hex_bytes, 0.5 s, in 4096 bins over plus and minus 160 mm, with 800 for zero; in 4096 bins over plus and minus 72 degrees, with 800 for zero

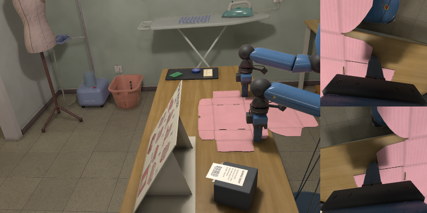R 359 737 1412, 0 100 0, -11 0 -99, 0. L 318 737 1026, 0 100 -1, -11 -1 -99, 0. Base. Camera 749, -5 48 88, 100 10 0

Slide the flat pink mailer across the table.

71A5298028007FF7F3FDB72550F7FF8027F67EDFFF800800800
